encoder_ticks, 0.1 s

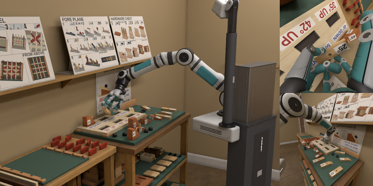R joints -33 43 73 44 60 -8, 558 510 905, -19 60 -78, 94 33 3, 36, tips 0 -16 146, 110 -35 131, 18 25 146, -18 26 147, 20 7 93. Torso joints 541. Base. Camera -1107 1687 1473, 74 -63 -22, -65 -76 0
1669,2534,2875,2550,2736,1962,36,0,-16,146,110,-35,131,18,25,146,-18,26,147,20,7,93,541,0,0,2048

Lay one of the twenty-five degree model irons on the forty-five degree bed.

1642,2609,2755,2568,2760,2011,22,0,-9,142,111,-36,129,18,20,144,-17,19,145,20,7,94,541,0,0,2048
